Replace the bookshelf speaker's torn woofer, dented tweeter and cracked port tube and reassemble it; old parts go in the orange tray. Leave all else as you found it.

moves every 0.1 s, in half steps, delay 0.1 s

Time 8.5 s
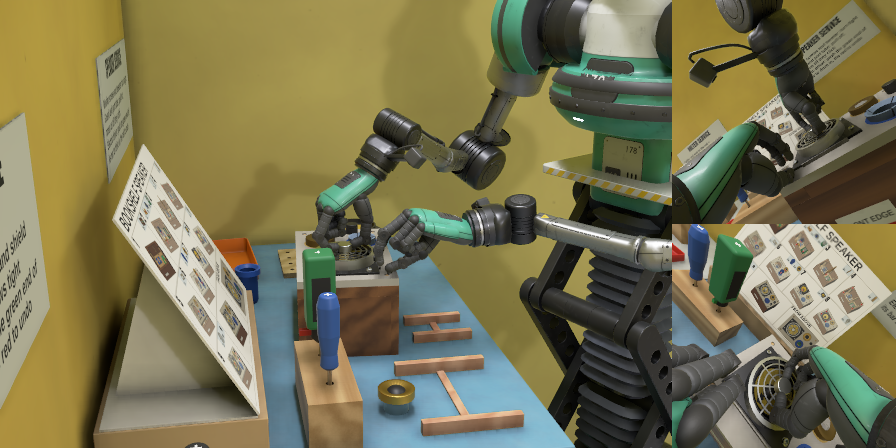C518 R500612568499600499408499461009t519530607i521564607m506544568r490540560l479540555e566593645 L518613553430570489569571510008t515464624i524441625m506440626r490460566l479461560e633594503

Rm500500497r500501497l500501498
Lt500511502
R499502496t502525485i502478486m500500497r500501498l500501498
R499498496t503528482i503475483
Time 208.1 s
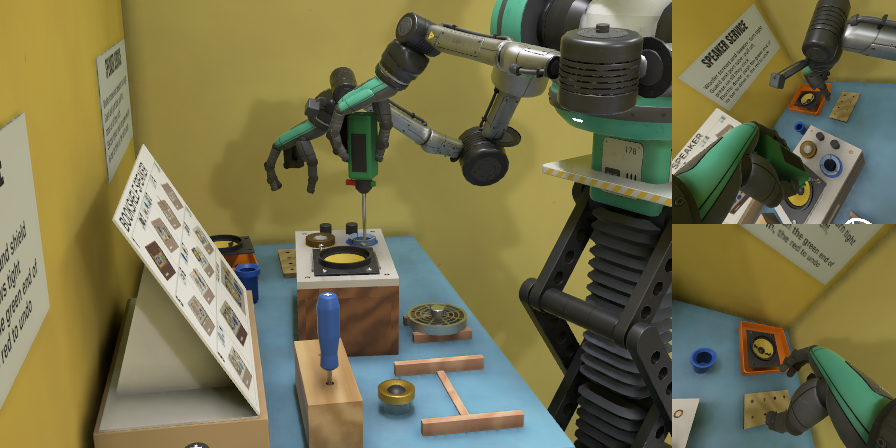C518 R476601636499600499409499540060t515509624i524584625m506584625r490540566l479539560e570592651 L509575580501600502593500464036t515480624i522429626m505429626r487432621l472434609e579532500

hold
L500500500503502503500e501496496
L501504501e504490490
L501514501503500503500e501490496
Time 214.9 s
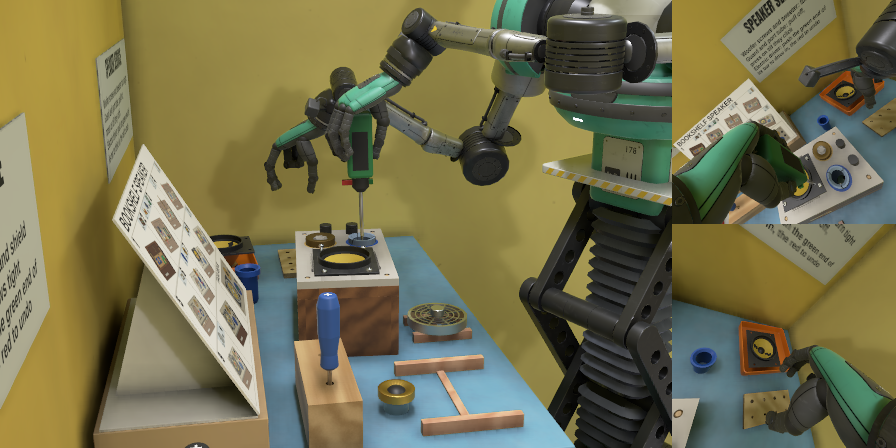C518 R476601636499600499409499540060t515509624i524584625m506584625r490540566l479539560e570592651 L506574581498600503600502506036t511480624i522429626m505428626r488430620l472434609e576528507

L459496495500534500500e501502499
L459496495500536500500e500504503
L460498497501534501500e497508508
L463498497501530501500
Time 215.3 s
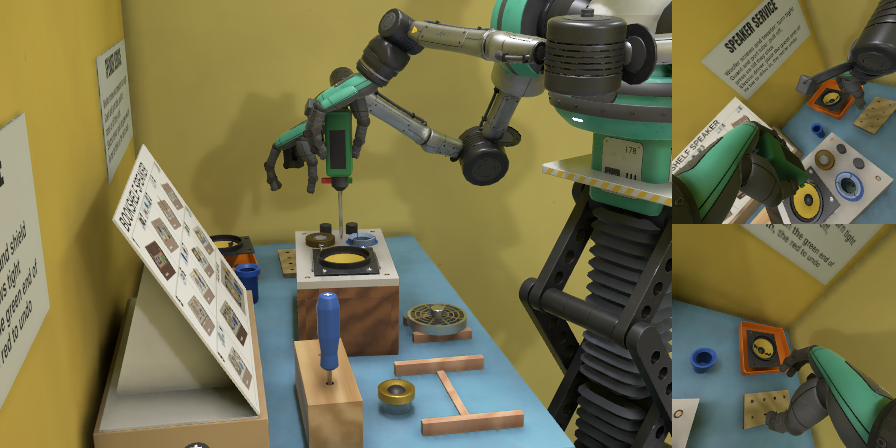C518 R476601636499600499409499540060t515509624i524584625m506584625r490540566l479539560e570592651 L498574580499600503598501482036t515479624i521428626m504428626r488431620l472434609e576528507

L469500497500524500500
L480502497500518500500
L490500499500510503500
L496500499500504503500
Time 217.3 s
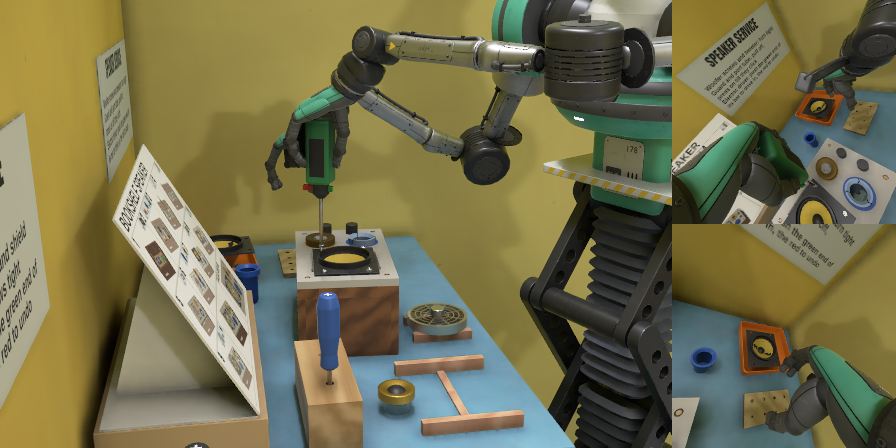C518 R477601636499600499409499540060t515509624i524584625m506584625r490540566l479539560e570592651 L491577580499600508593504463035t517479625i522428626m504429625r488432620l472434609e576530509

L499516499
L499516499
hold
L500516497
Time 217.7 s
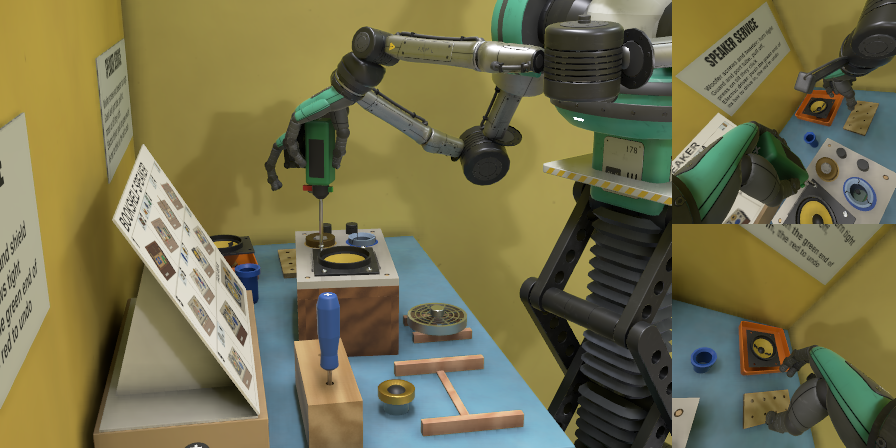C518 R477601636499600499409499540060t515509624i524584625m506584625r490540566l479539560e570592651 L491577580499600508593504463035t517479624i522428626m504429625r488432620l472434609e576530509

hold
hold
hold
hold
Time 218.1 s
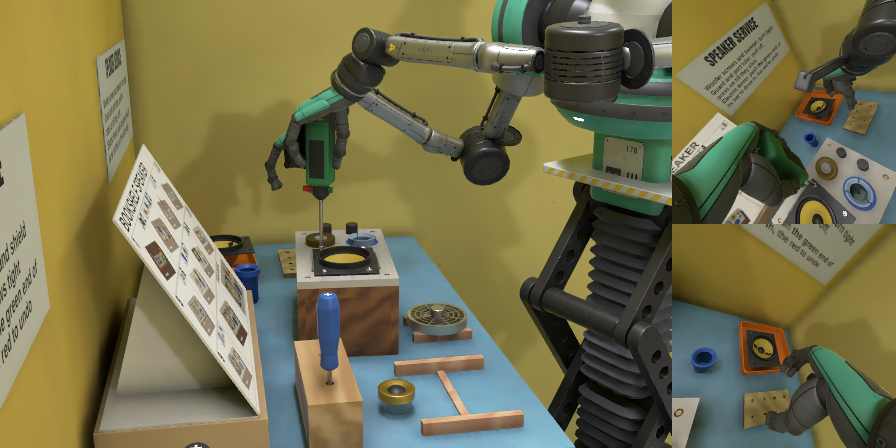C518 R477601636499600499409499540060t515509624i524584625m506584625r490540566l479539560e570592651 L491578580499600508593504463035t517479625i522428626m504429625r488432620l472434609e576530508

hold
hold
hold
hold
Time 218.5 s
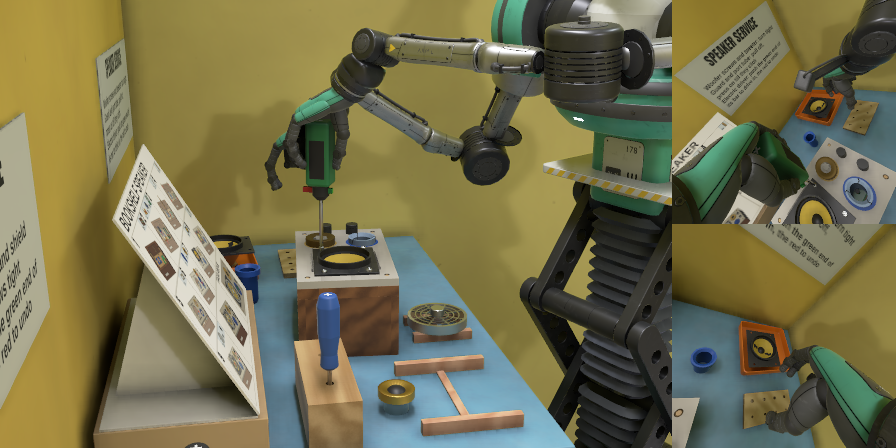C518 R477601636499600499409499540060t515509624i524584625m506584625r490540566l479539560e570592651 L491578580500600508593504463035t517479625i522428626m504429625r488432620l472434609e576530508

L499512499
hold
L500514500
hold
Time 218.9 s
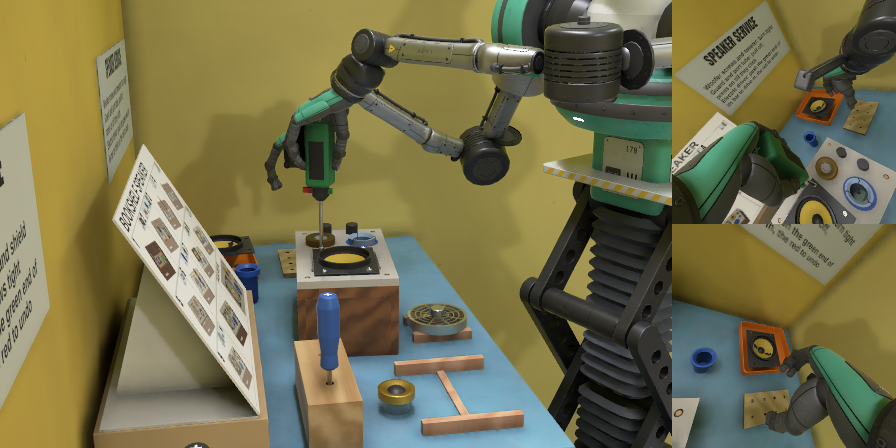C518 R477601636499600499409499540060t515509624i524584625m506584625r490540566l479539560e570592651 L491578580500600508593503463035t517479625i522428626m504429625r488432620l472434609e576531509

hold
L500514497
Lt500462486r500504499
L499514499
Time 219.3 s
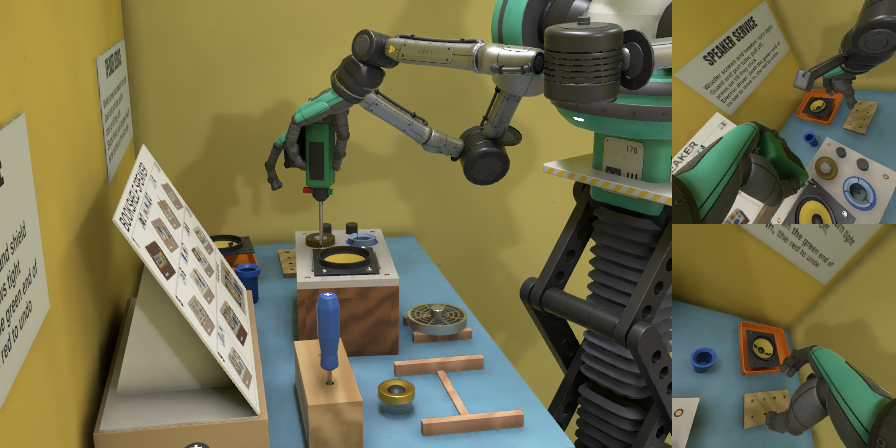C518 R477601636499600499409499540060t515509624i524584625m506584625r490540566l479539560e570592651 L491578580500600508593504463035t517479625i522428626m504429625r488432620l472434609e576531509

L499514499
hold
L500514497
hold
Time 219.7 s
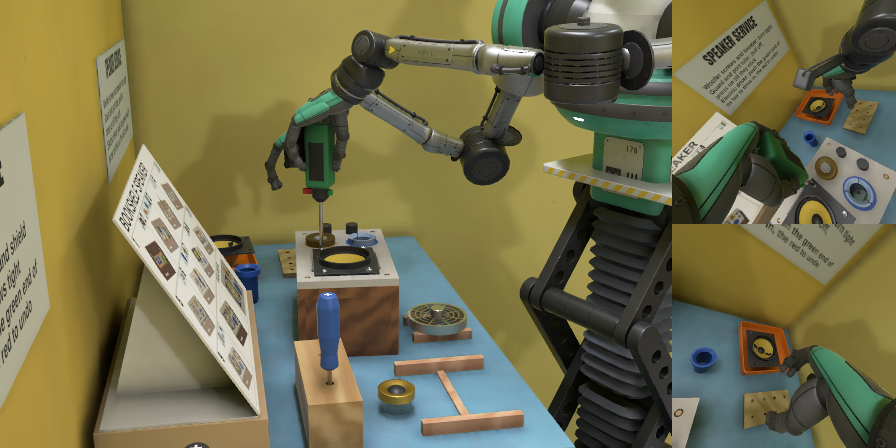C518 R477601636499600499409499540060t515509624i524584625m506584625r490540566l479539560e570592651 L491579580500600508593503463035t516479624i522428626m504429625r487432620l472434609e576531509

hold
hold
hold
L500514500t497462486i499523493r501503500
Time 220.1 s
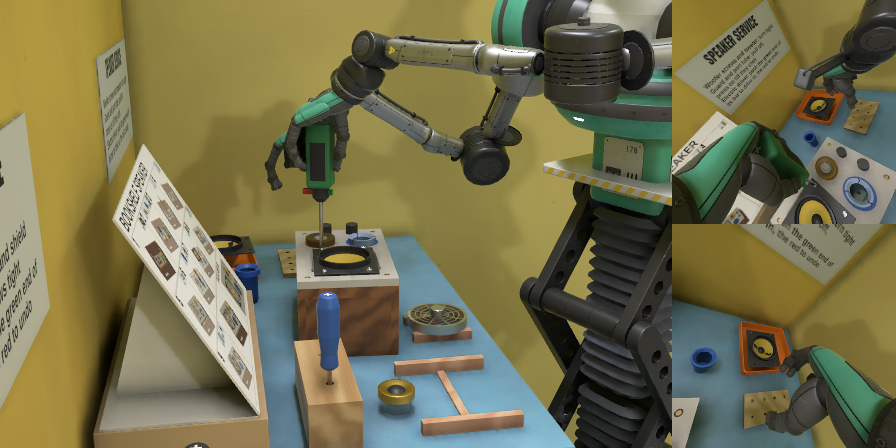C518 R477601636499600499409499540060t515509624i524584625m506584625r490540566l479539560e570592651 L491579579499600509593504464035t520479625i522427626m504430625r487434619l472434609e576531508

hold
Lt492462486i500525493m501508498
hold
Lt488462485r500500501
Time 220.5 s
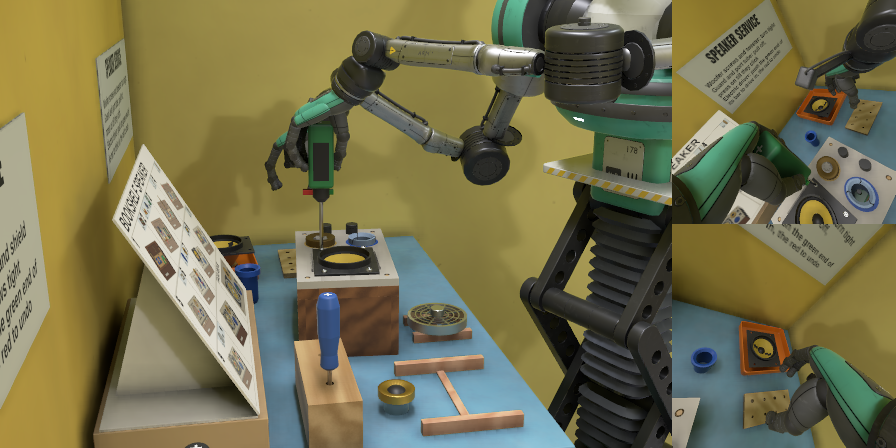C518 R477601635499600499408499540060t515509624i524584625m506584625r490540566l479539560e570592651 L491579579499600509594504465034t526478624i520427626m504432625r488436619l472434609e576531508

Lt487462485
hold
Lt485463485r500502500
hold
Lt484462485i501526492
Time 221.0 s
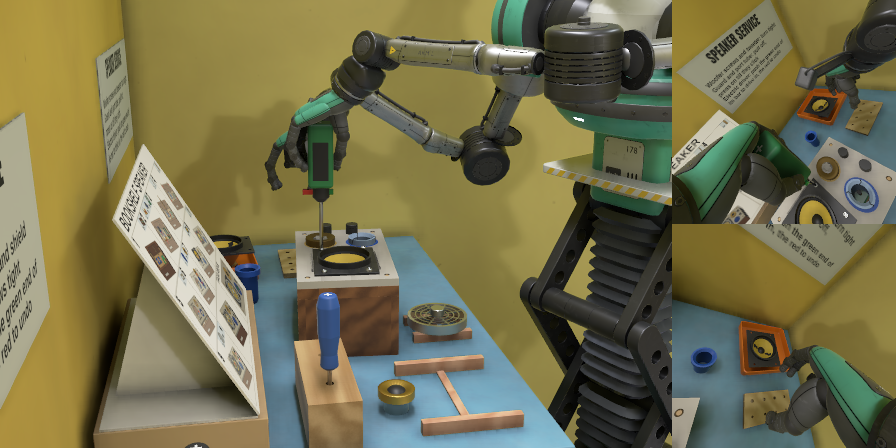C518 R477601636499600499409499540060t515509624i524584625m506584625r490540566l479539560e570592651 L490579579499600508594504465034t524478624i520426626m504431625r488436621l472434609e576531509

hold
L501512501t484462485r500503500
L503502500
L503494500499504499500
L501492501499492499500r500504499
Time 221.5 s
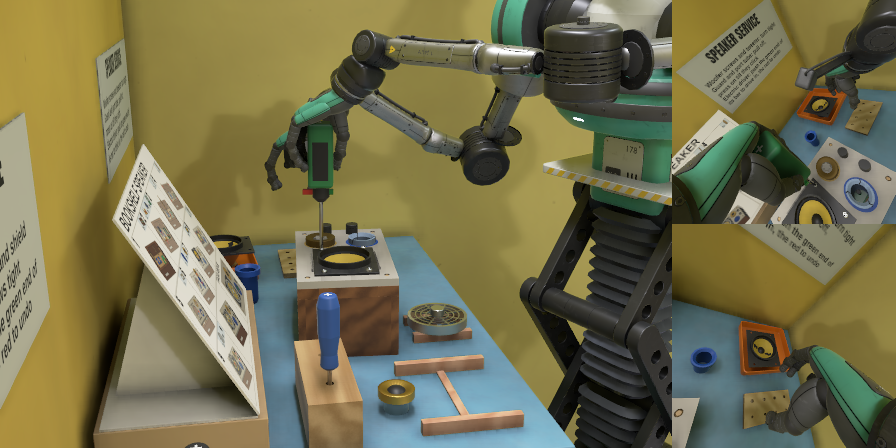C518 R476601636499600499409499540060t515509624i524584625m506584625r490540566l479539560e570592651 L491579579499600508594503466034t524478624i521426626m504431625r488436621l472434609e576530509

L501492501501480499500
L501492501501472499500i500525493m501508498
L501492501500466500500
L500492500500464500500t488462484i500523493r501507498e494480517
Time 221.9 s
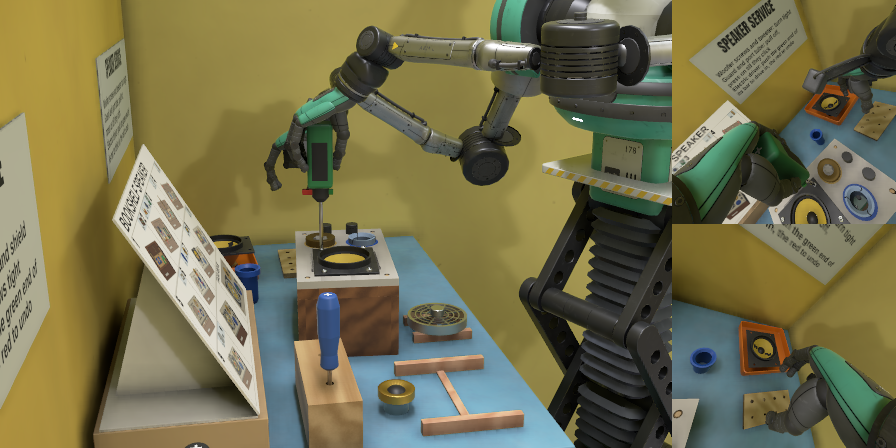C518 R476601636499600499409499540060t515509624i524584625m506584625r490540566l479539560e570592651 L490578580498600508599503486036t516479625i522428626m504429626r487433622l472434609e575529511

L501490499500464500500t489464486i500521494
L501490499500468500500t491465487i499518495m501509497r501509497
L503488500500474500500
L503488500500484500500t497466488i498515496
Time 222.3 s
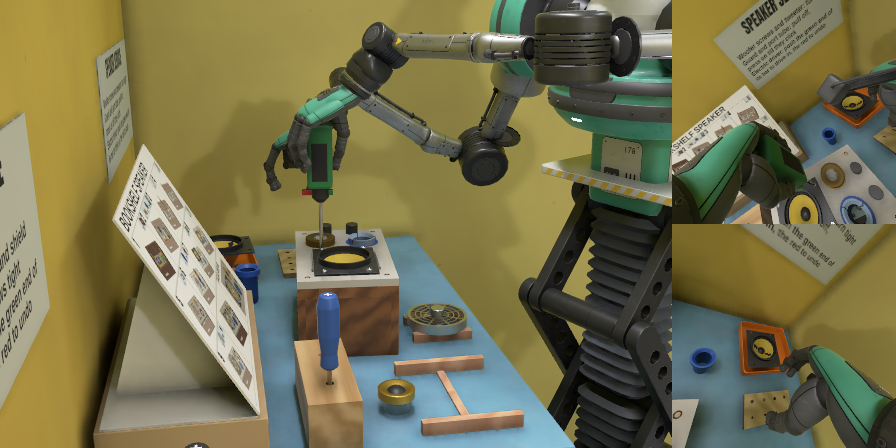C518 R476601636499600499409500540060t515509624i524584625m506584625r490540566l479539560e570592651 L490578580496600508599503510036t507480624i523430626m505428626r487429623l472434609e574526514

Lt501466489r501511496
Lt503467490i499514496
Lt506466490m499510497
Lt507466489r501510496
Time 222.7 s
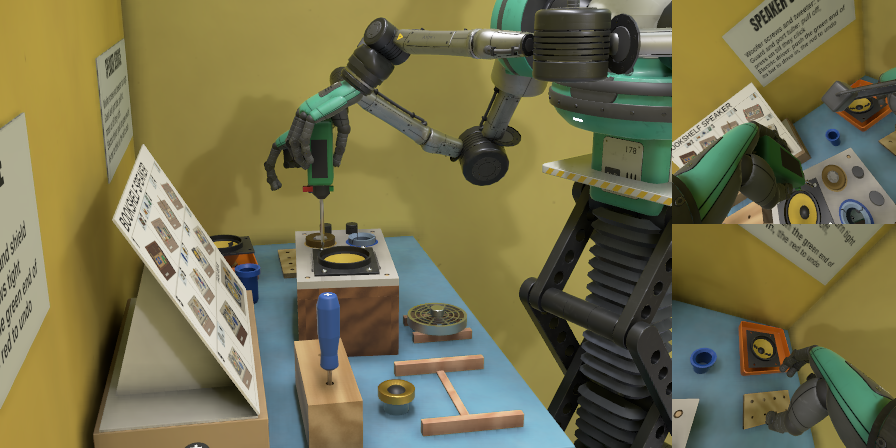C518 R476601636499600499409499540060t515509624i524584625m506584625r490540566l479539560e570592651 L490577580496600507599503513035t505480624i523431626m505428626r487429622l472434609e574526515

Lt507464489i499515496
L499502499t508462487i499516495m500511496
Lt509461487r501509497
Li498517495
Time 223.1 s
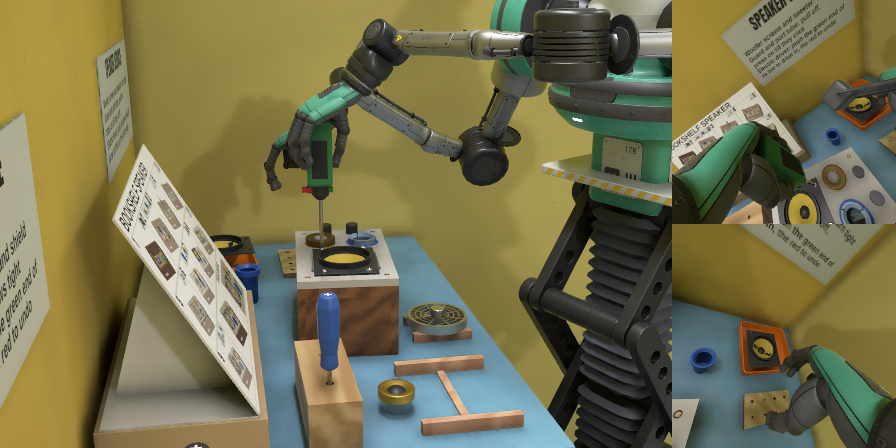C518 R476601636499600499409500540060t515509624i524584625m506584625r490540566l479539560e570592651 L490577580496600507599503513035t508480624i523430626m505428626r487429621l472434609e574526515

L503498500t509461487
hold
Lt508461486r500507498
L500488497
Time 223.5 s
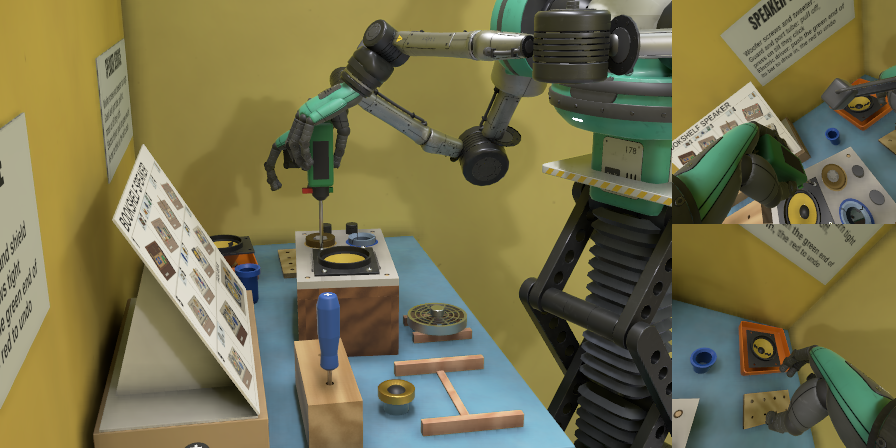C518 R476601636499600499409499540060t515509624i524584625m506584625r490540566l479539560e570592651 L490577580496600507599503513036t512480624i522429626m505428626r487430621l472434609e574526515

L500470494t507461486i499519494
L502462473500498500500
L503468441499496499500
L505482408499494499500e520488435
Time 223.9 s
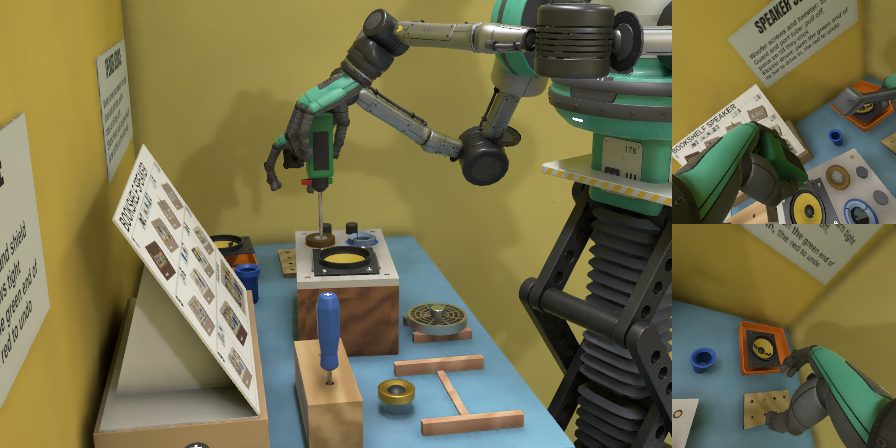C518 R476601636499600499409500540060t515509624i524584625m506584625r490540566l479539560e570592651 L490573576496600507599503514036t514479624i523428626m505428626r487432620l472434609e575525513

L504498390500494500500e526496424
L504512384500494500500e532502424
L505522385499492499500e533512431
L504520390500492500500t506462486i498521494r501506499e537508435
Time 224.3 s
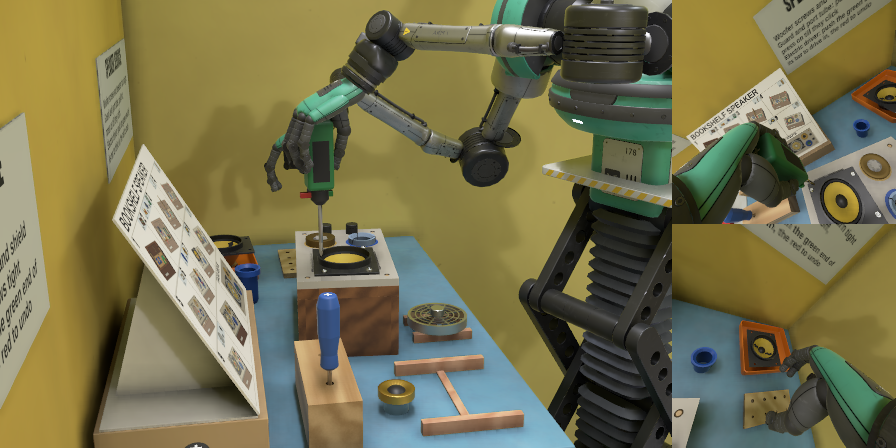C518 R476601635499600499408499540060t515509624i524584625m506584625r490540566l479539560e570592651 L490573551496600507598503519036t515479624i523428626m505428626r487432620l472434609e581524495

L505530391499492499500e537516441
L504530390499494499500e539516445
L504534390499492499500e539518451
L504540395500492500500r501506498e534518458
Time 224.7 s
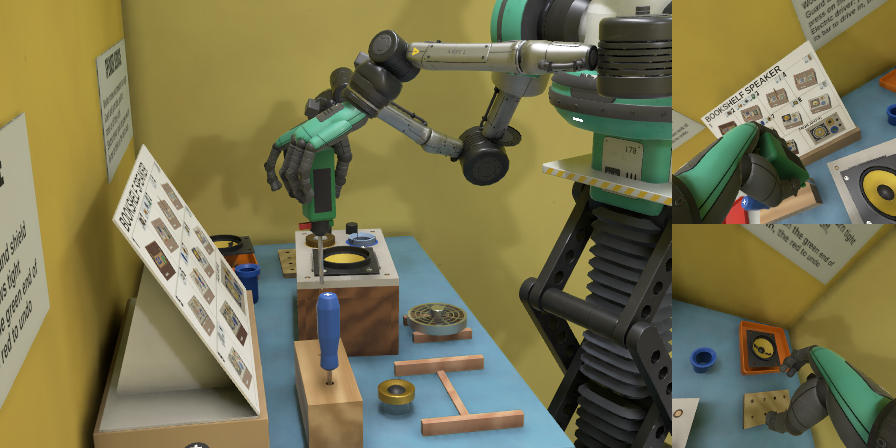C518 R476601636499600499409500540060t515509624i524584625m506584625r490540566l479539560e570592651 L491580529496600506597502524036t517479624i522428626m505429625r487433621l472434609e588528484

L504550407500494500500e531522466
L503550429499496501500e519522479
L500540460
L500528486
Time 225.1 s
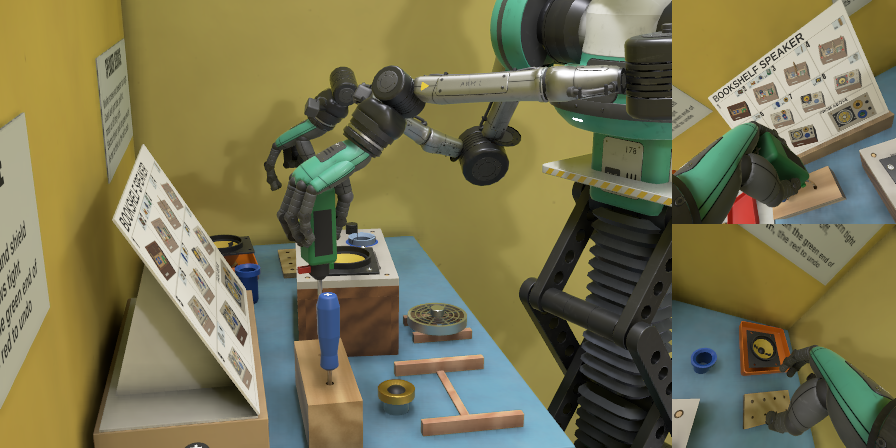C518 R476601635499600499409499540060t515509624i524584625m506584625r490540566l479539560e570592651 L491590514496600506596503527036t518479624i522428626m505429625r488434620l472434609e593531479

L501514499
Lt501462486
L501500501
hold
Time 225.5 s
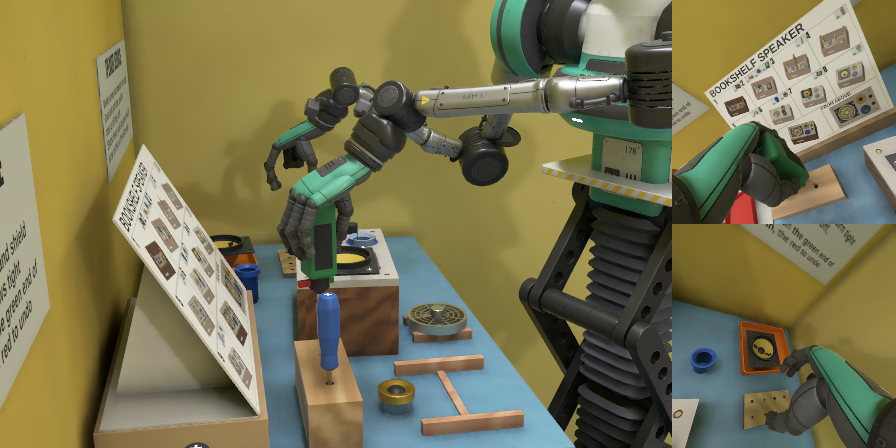C518 R476601636499600499409499540060t515509624i524584625m506584625r490540566l479539560e570592651 L491593513496600505596503527036t518479624i522428626m505429625r488434620l472434609e593533479

hold
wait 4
L503494500
L503492500
hold
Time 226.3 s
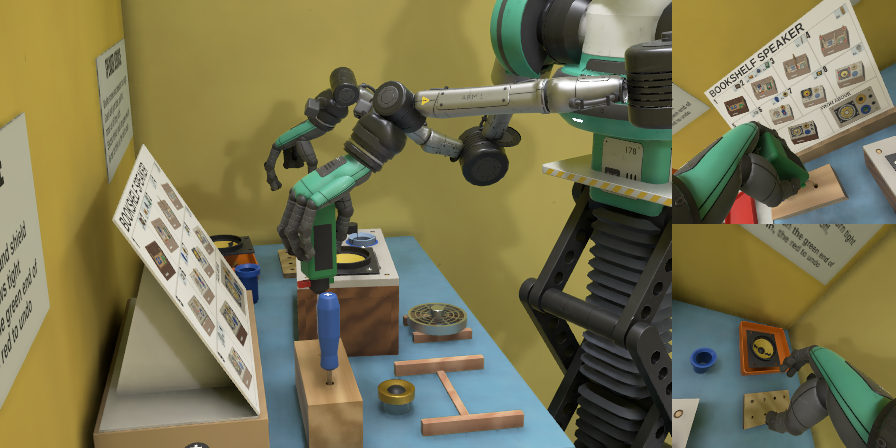C518 R476601636499600499409499540060t515509624i524584625m506584625r490540566l479539560e570592651 L491593513496600505596503527036t517479624i522428626m505429625r488434620l472434609e593533479

L500496500
Lt500462486m499510498
hold
L501500496503498500500
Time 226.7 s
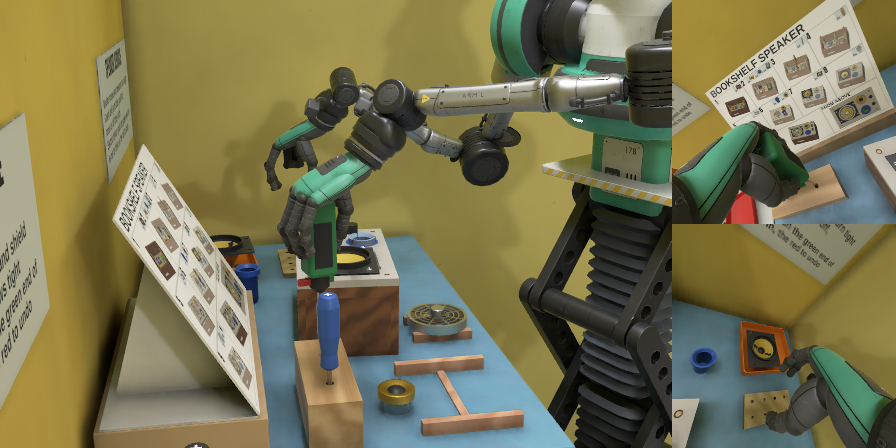C518 R476601636499600499409499540060t515509624i524584625m506584625r490540566l479539560e570592651 L491592513496600505596503527036t517479624i522428626m504429626r488434620l472434609e593533479

L503502492507498501500
L504506490
L504508496
L501514501
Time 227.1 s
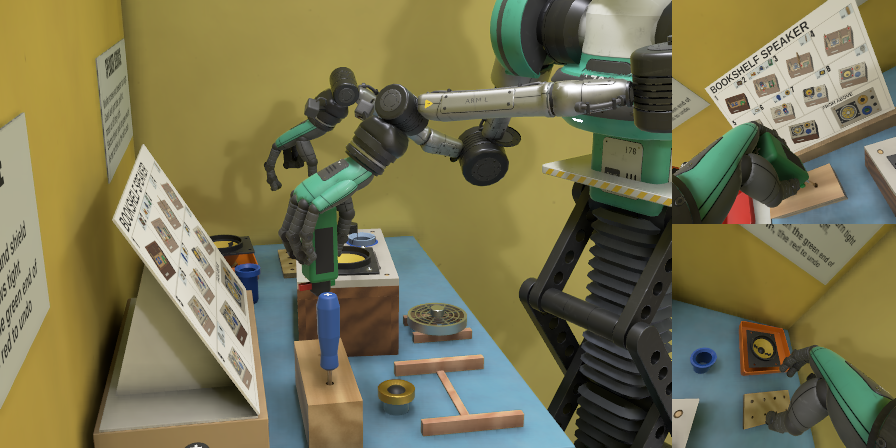C518 R476601636499600499409499540060t515509624i524584625m506584625r490540566l479539560e570592651 L492594512495600509596502528036t516479624i522428626m504429626r487433620l472434609e594534478

L500520503
hold
L500504500
hold
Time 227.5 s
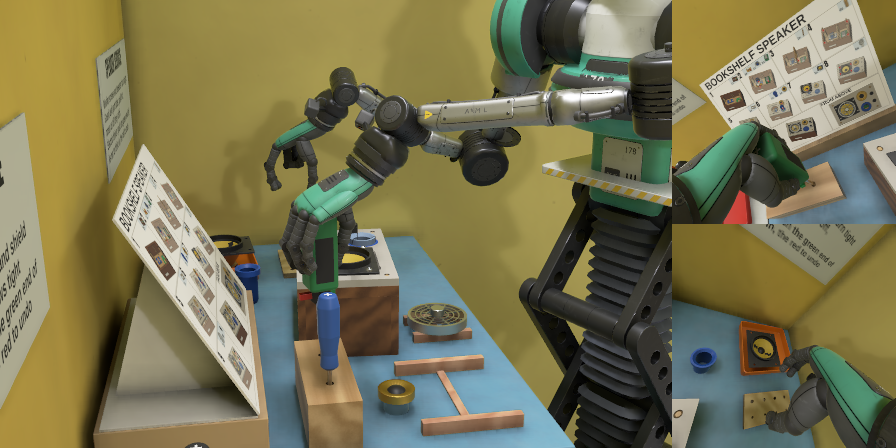C518 R476601636499600499409499540060t515509624i524584625m506584625r490540566l479539560e570592651 L492597512495600509596502528036t516479624i522428626m504429626r487433620l472434609e594536478

hold
L503518500
L501540501
L501554501e497522508
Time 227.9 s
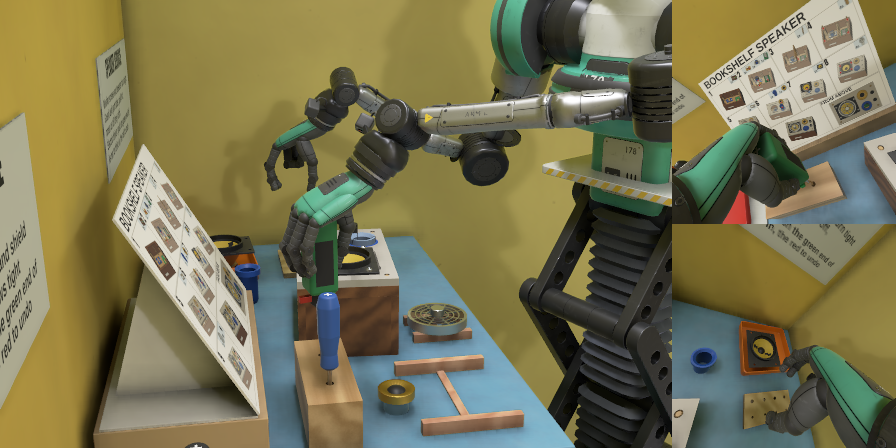C518 R476601636499600499409499540060t515509624i524584625m506584625r490540566l479539560e570592651 L492601512495600508596503528036t516479624i522428626m504429626r487433621l472434609e594538479

L500550500e497518508
L501538499e499516507
L503526500e499514504
L501512501e500506503
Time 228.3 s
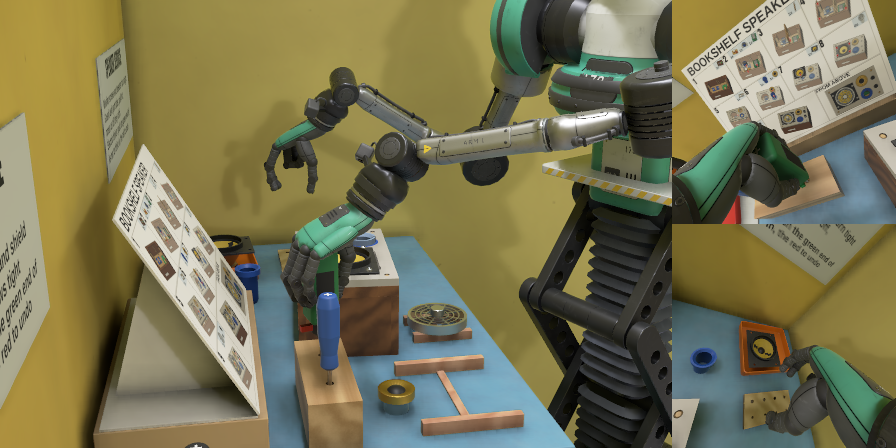C518 R476601636499600499409499540060t515509624i524584625m506584625r490540566l479539560e570592651 L492610512495600509596502528036t516479624i522428626m504429626r487433621l472434609e594541480

L500508500
L500500500
hold
hold
